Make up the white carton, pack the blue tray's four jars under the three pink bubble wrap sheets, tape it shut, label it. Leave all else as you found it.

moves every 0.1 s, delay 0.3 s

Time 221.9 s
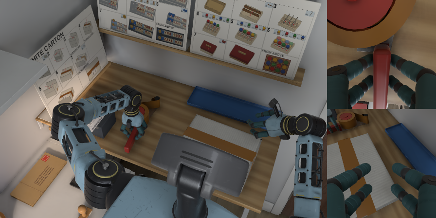C547 R579730443453565560578500562030t519477631i519523631m481523631r481477631e592727341 L466780472501600500596499472015t519515630i519485631m481484630r481514630e426694414

Le503524494
Le504524494
Le505526493
L501499499e507527492
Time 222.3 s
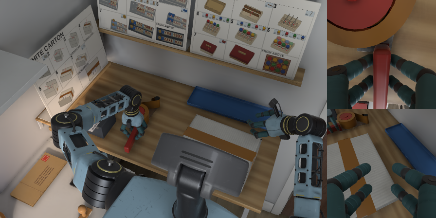C547 R579730443453565560578500562030t519477631i519523631m481523631r481477631e592727341 L466780472501600499596499472015t519515630i519485631m481484630r481514630e425703411

Le510529492
Le512529491
L500499498e511524492
hold
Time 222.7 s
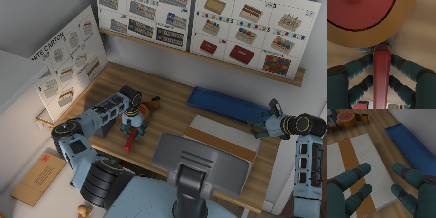C547 R579730443453565560578500562030t519477631i519523631m481523631r481477631e592727341 L467780472501600500596499472015t519515630i519485631m481484630r481514630e425710408

hold
hold
hold
L500500498500500501500t500484493i499526487m499525488r499474487
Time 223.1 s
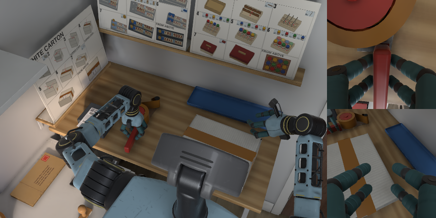C547 R579730443453565560578500562030t519477631i519523631m481523631r481477631e592727341 L467780472502600499596498472015t519515630i519485631m481484630r481514630e428718405

Lt500501500i500501500m500501500r500501500
L500499498500500502500t500502500i500498500m500498500r500502500
L501497499t500504500i500496500m500496500r500504500
L501491499t500503500i500496500m500496500r500503500
L501482499t500503500
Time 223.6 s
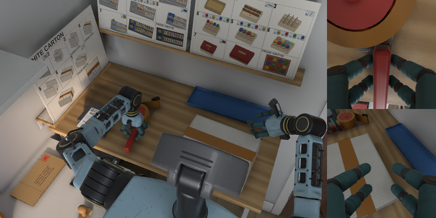C547 R579730443453565560578500562030t519477631i519523631m481523631r481477631e592727341 L466780472500600500596500472018t519517631i519483631m481482631r481516631e428718405

L500470498501500500500i500496500m500499500r500503500
L500462498501501499500t500502500m500499500r500503500
L502459499502504495500
L503462499503508489500r500502500
